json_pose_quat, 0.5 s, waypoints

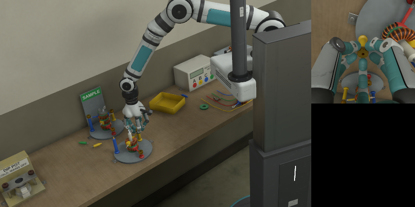R 286 558 80, 0 0 -100, 28 96 0, 25, tips 0 -20 147, 19 -6 147, 12 16 146, -12 16 146, -20 -6 147. Base. Camera -1180 730 1078, 84 -16 -51, -27 -95 -14
{"arm": {"position": [0.286, 0.558, 0.080], "rotation": [0.002, -0.143, -0.990, 0.000], "gripper": 0.025, "thumb": [0.000, -0.020, 0.147], "index": [0.019, -0.006, 0.147], "middle": [0.012, 0.016, 0.146], "ring": [-0.012, 0.016, 0.146], "little": [-0.020, -0.006, 0.147]}, "base": [0.000, 0.000, 0.000]}

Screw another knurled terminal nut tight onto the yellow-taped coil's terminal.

{"arm": {"position": [0.285, 0.558, 0.080], "rotation": [-0.001, 0.378, -0.926, 0.001], "index": [0.018, -0.006, 0.147], "middle": [0.012, 0.017, 0.146], "ring": [-0.011, 0.016, 0.146], "little": [-0.019, -0.006, 0.147]}}
